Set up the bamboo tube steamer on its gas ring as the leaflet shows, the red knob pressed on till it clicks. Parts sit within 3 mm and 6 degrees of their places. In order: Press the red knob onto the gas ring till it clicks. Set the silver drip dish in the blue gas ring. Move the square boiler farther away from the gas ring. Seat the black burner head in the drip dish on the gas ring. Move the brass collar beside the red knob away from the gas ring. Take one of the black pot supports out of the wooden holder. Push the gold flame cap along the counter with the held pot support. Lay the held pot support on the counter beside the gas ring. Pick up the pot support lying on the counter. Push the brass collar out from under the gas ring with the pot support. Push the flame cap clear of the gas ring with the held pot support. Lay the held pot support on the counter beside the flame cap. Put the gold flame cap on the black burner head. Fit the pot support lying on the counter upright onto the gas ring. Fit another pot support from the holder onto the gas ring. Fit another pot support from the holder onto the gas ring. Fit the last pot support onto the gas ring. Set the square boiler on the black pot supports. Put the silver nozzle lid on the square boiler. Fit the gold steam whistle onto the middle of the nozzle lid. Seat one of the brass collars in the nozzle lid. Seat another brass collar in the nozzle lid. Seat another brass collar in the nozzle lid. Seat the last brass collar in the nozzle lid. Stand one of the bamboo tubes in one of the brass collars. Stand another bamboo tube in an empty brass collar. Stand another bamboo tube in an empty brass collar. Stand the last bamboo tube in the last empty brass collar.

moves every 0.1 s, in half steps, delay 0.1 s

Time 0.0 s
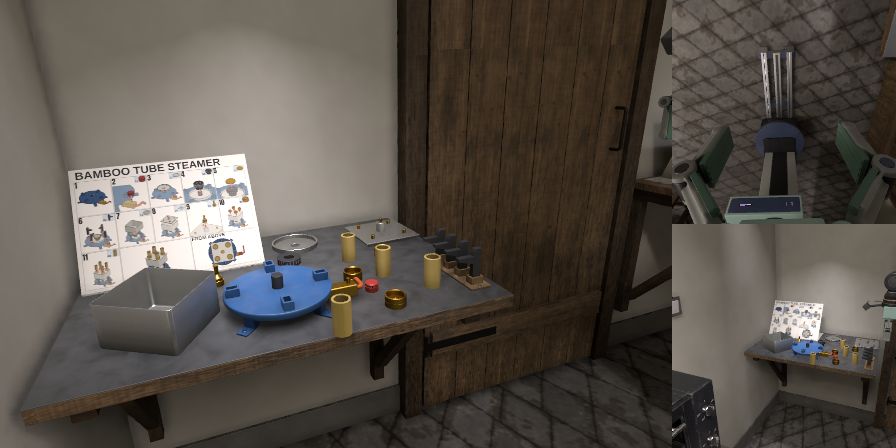C518 R615520385499600500466500594096e637474391

hold
B502500500
B509500500
B518500500
B527500499
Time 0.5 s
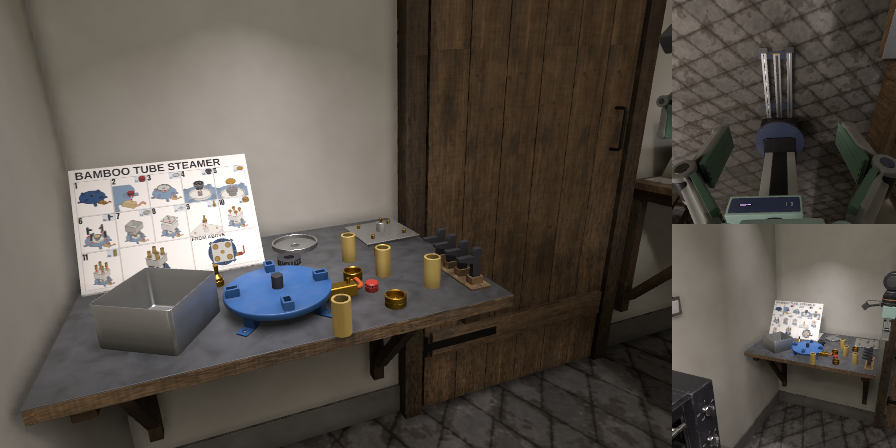C518 R613520384499600500466500594096e636474390

B535499499
B543499499
B550500499
B556500499
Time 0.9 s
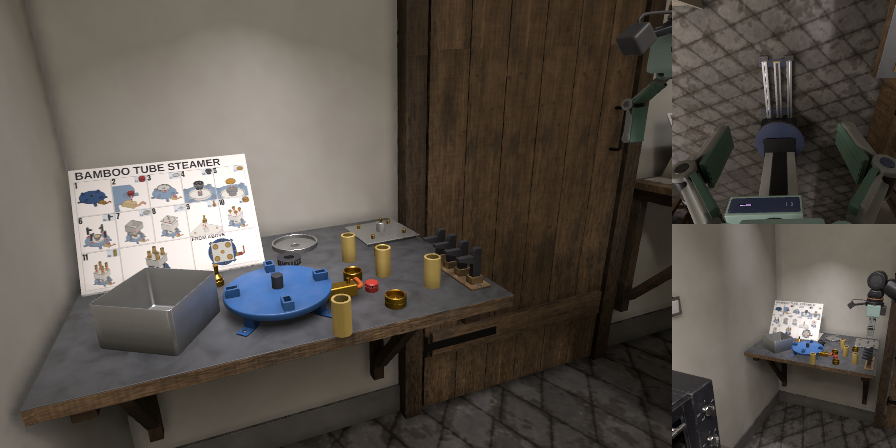C518 R594520378499600500467500594096e617474384

B561499499
B565499499
B568500498
B569500498
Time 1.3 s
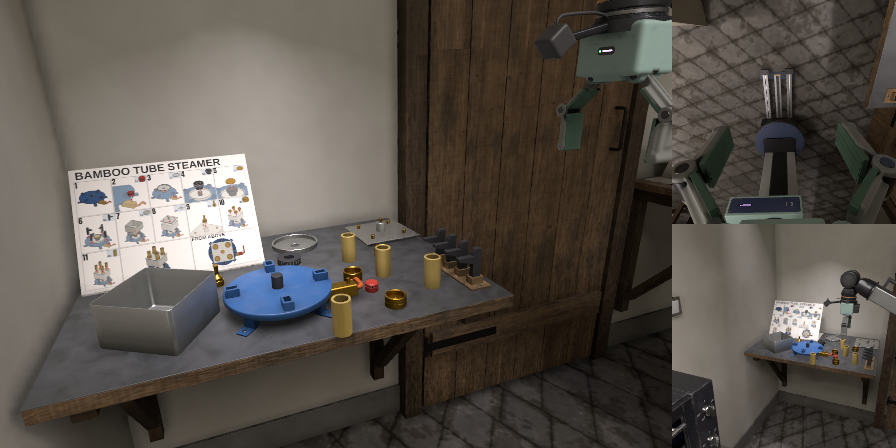C518 R568520370499600500467500594096e590474376

B570499498
B570499499
B568500499
B565500499
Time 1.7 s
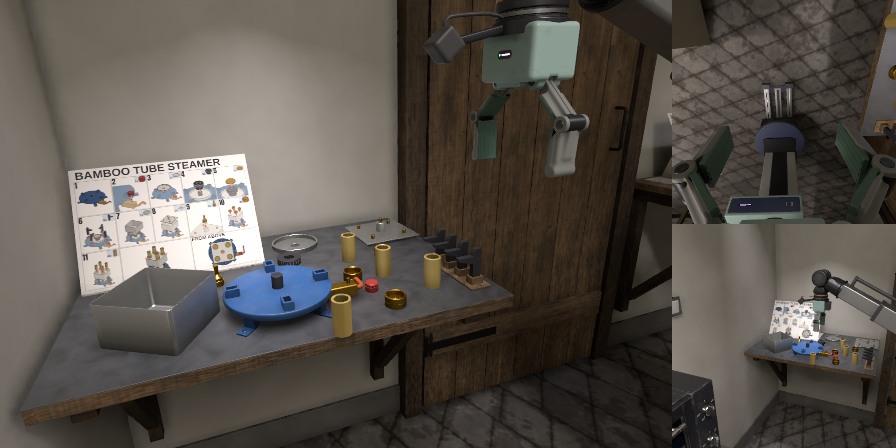C518 R539520361499600500467500595096e561474367

B562500498
B557500499
B551500499
B544500499
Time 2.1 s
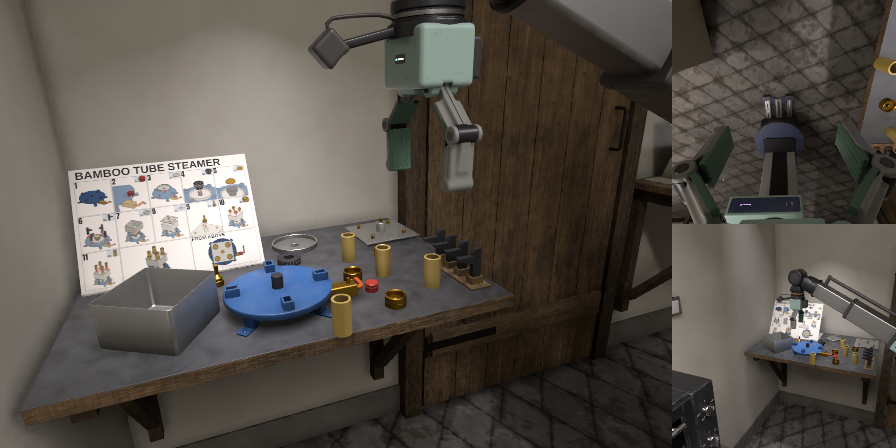C518 R517521354499600500468500595096e543474361

B536500499
B528500499
B519500500
B511500500
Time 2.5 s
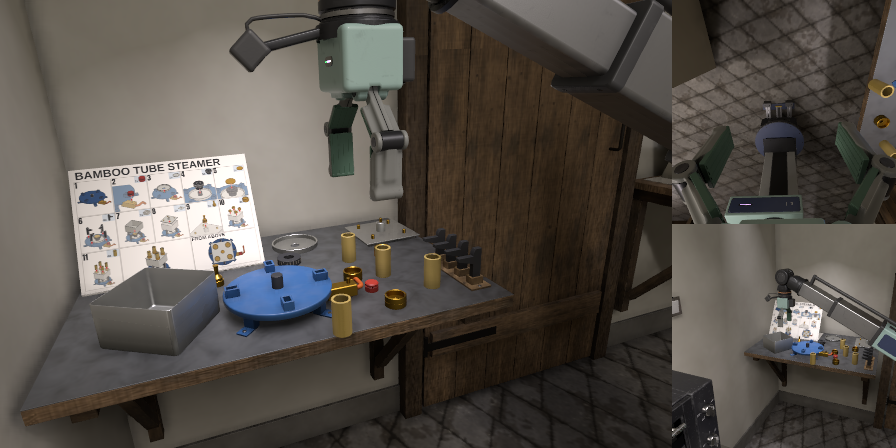C518 R503521350499600500468500595096e525474355

hold
hold
hold
hold
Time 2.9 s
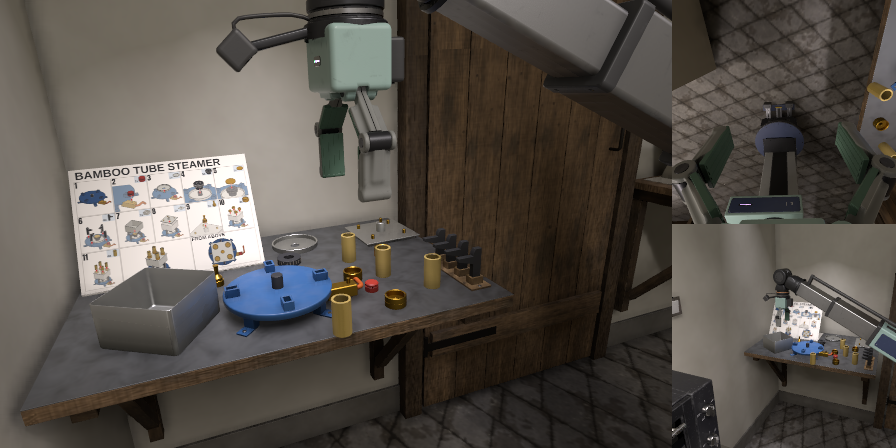C518 R502520350499600500468500595096e524474355

hold
R500508517
R499518539
R498534568
R498546592
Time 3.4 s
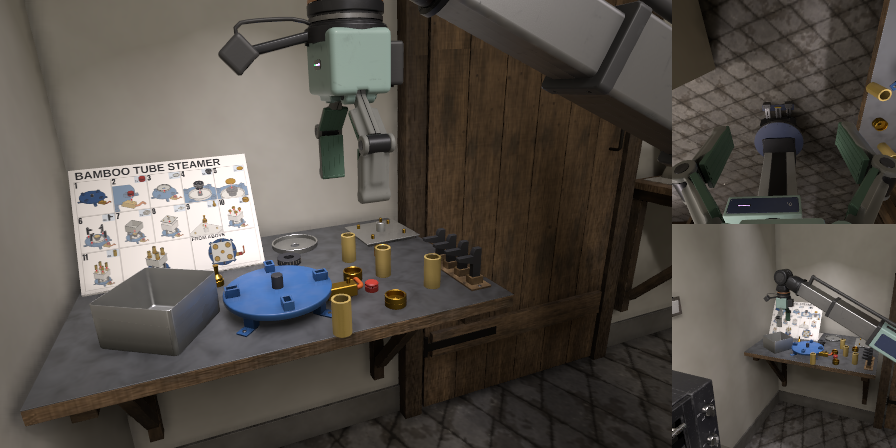C518 R502522354499600500468500595096e524477360

R497554609
R498558617
R499560619
R499562619
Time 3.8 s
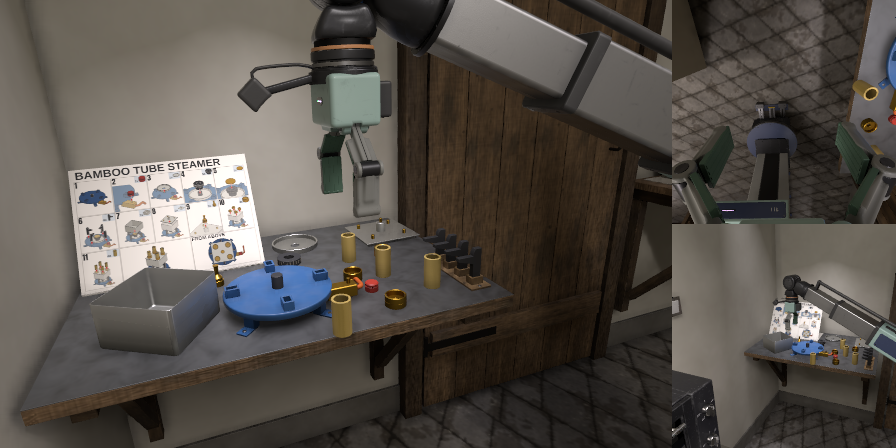C518 R501530370499600499468500595096e525483373

R497560620
R497560620502502499500
R497560620
R497560620
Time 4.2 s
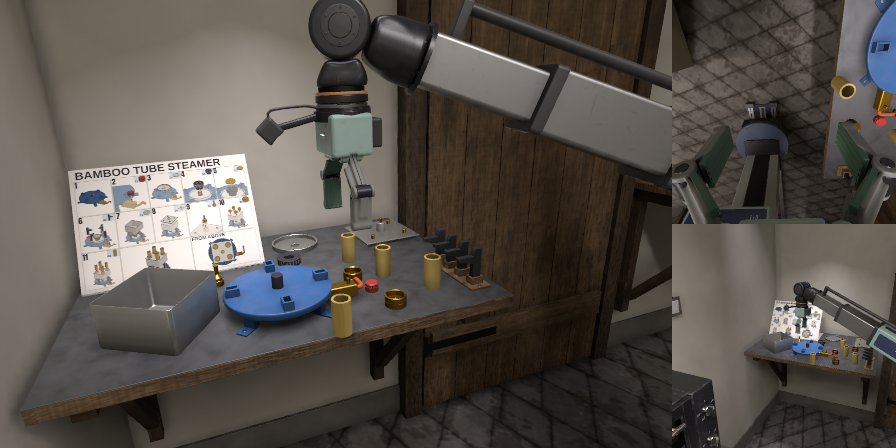C518 R501542393500600500468500595096e525495395

R497560620
R497560620
R497560620
R499560619
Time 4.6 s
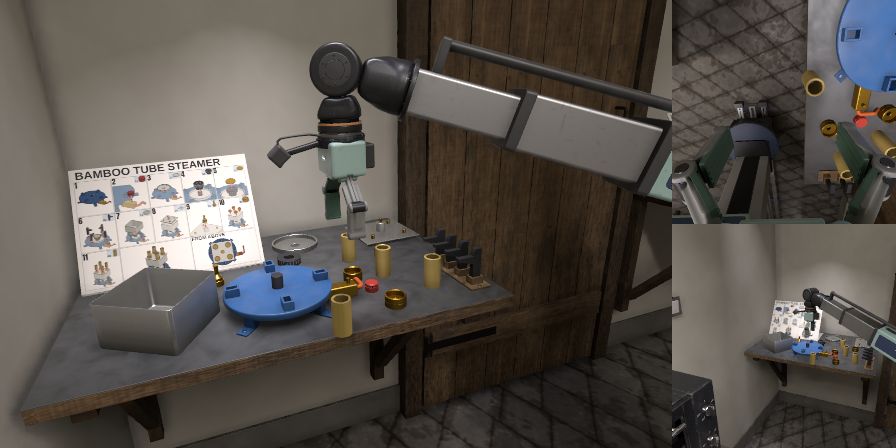C518 R500551411500600500469500595096e524502409

R499562619
R498562617
R496564616
R496564611500502500500
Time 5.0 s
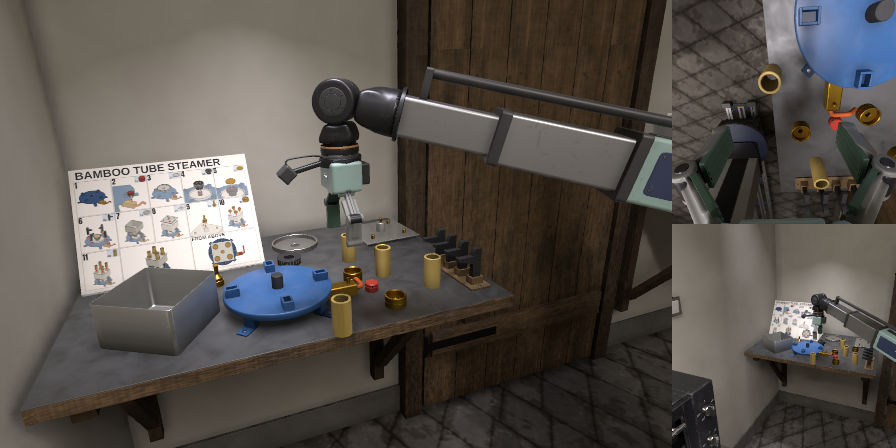C518 R500564434500600500469500595096e523513431

R497566596
R499562577
R500554549
R499540528
